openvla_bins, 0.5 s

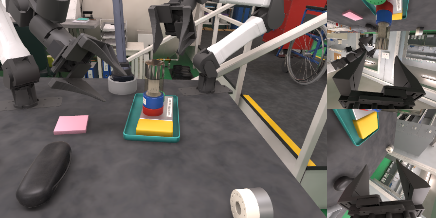R -116 -53 538, 70 70 -12, 66 -71 -25, 75. L 11 -165 675, -39 73 -57, 89 15 -43, 75. Camera 348, 5 -88 -46

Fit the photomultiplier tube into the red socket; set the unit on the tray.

done
